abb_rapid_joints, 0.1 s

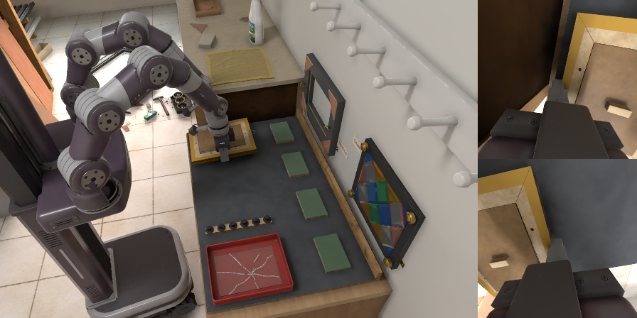R joints -21 34 23 89 -7 32 36, 465 -51 55, 4 -5 -100, -17 -98 4, 0. L joints -13 25 39 85 -39 26 37, 499 147 57, 24 22 -95, -15 -95 -26, 0. Torso joints 635. Base. Camera 261 -909 923, 20 68 -71, 94 -33 -5
T_ROB_R: MoveAbsJ [-20.7,34.2,23.4,88.9,-6.6,32.1,36.1], vmax, fine, tool0;
T_ROB_R: g_MoveTo 0.0;
T_ROB_L: MoveAbsJ [-13.5,24.6,39.2,84.6,-38.6,25.9,37.3], vmax, fine, tool0;
T_ROB_L: g_MoveTo 0.0;
Set_torso [635.2];
Set_base [0.0,0.0,0.0];

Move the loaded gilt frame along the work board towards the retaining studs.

T_ROB_R: MoveAbsJ [-20.0,34.1,21.8,88.0,-2.1,35.7,31.0], vmax, fine, tool0;
T_ROB_L: MoveAbsJ [-13.6,25.5,35.2,85.5,-31.6,28.8,30.3], vmax, fine, tool0;
